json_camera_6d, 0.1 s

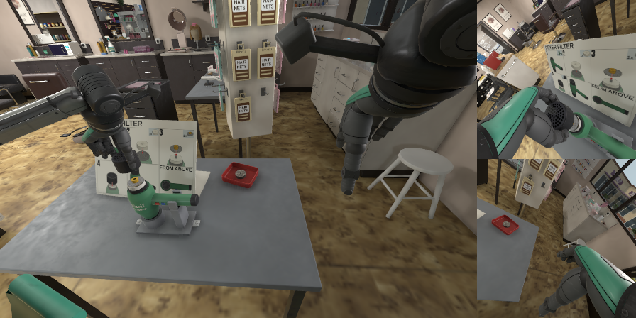R 167 2 297, 5 81 59, 37 -56 74, 96, tips 15 -12 123, 21 106 124, 4 106 125, -13 107 122, -28 104 102. L -291 3 494, 5 81 58, 78 33 -54, 51, tips 15 -15 124, 24 -80 125, 6 -80 125, -10 -43 56, -22 -42 51. Base. Camera 541, -5 -81 -59
{"right": {"position": [0.167, 0.002, 0.297], "rotation": [-0.928, -0.181, 0.327, 0.370, -0.564, 0.738], "gripper": 0.096, "thumb": [0.015, -0.012, 0.123], "index": [0.021, 0.106, 0.124], "middle": [0.004, 0.106, 0.125], "ring": [-0.013, 0.107, 0.122], "little": [-0.028, 0.104, 0.102]}, "left": {"position": [-0.291, 0.003, 0.494], "rotation": [0.628, -0.479, 0.613, 0.777, 0.331, -0.536], "gripper": 0.051, "thumb": [0.015, -0.015, 0.124], "index": [0.024, -0.080, 0.125], "middle": [0.006, -0.080, 0.125], "ring": [-0.010, -0.043, 0.056], "little": [-0.022, -0.042, 0.051]}, "base": [0.000, 0.000, 0.000]}

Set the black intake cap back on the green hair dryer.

{"right": {"position": [0.167, 0.002, 0.297], "rotation": [-0.927, -0.181, 0.327, 0.370, -0.564, 0.738], "gripper": 0.096, "thumb": [0.015, -0.012, 0.123], "index": [0.021, 0.106, 0.124], "middle": [0.004, 0.106, 0.125], "ring": [-0.013, 0.107, 0.122], "little": [-0.028, 0.104, 0.102]}, "left": {"position": [-0.291, 0.023, 0.508], "rotation": [0.628, -0.478, 0.614, 0.777, 0.330, -0.537], "gripper": 0.036, "thumb": [0.017, -0.043, 0.118], "index": [0.023, -0.065, 0.123], "middle": [0.006, -0.065, 0.121], "ring": [-0.011, -0.043, 0.056], "little": [-0.022, -0.042, 0.051]}, "base": [0.000, 0.000, 0.000]}
